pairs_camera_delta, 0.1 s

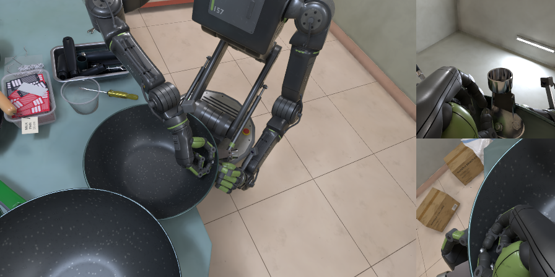R 13 70 759, 77 39 50, -34 92 -19, 0, tips 18 35 106, 19 56 108, 7 44 67, -10 41 60, -22 40 54. L 10 69 755, -79 -41 -45, -39 -24 89, 2, tips 17 -34 106, 19 -59 107, 7 -44 69, -10 -41 62, -22 -40 56. Camera 750, 16 -53 -83

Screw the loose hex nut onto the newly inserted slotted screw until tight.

R: position x=+0 y=+0 z=+0 grip=-1 thumb thumb_x=+0 thumb_y=+2 thumb_z=-1 index index_x=+0 index_y=-3 index_z=-1 middle middle_x=+0 middle_y=+0 middle_z=+0 ring ring_x=+0 ring_y=+0 ring_z=+0 little little_x=+1 little_y=+0 little_z=+0 | L: position x=+0 y=+0 z=+0 rotation rx=+0.0 ry=+0.0 rz=+0.0 grip=+2 thumb thumb_x=+1 thumb_y=+1 thumb_z=+0 index index_x=-1 index_y=-2 index_z=+0 middle middle_x=+0 middle_y=+0 middle_z=+4 ring ring_x=+0 ring_y=+0 ring_z=+3 little little_x=+0 little_y=+0 little_z=+3
